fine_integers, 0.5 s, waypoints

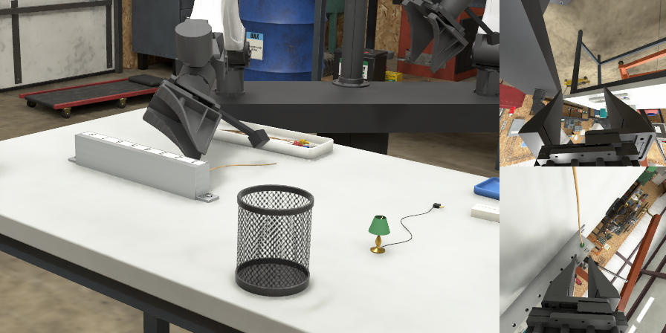R 698 -412 47, 91 -25 -32, 40 42 82, 22. L 269 68 109, 4 -62 -78, 97 21 -13, 75. Camera 1857 -494 389, -95 13 -30, 13 99 3
69845,-41188,4708,11741,15313,5181,2172,26949,6767,10948,15943,20720,-6940,7500

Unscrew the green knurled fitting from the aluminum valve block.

71949,-40009,2601,11749,15373,5158,2172,26934,6768,10952,15944,20727,-6931,7500
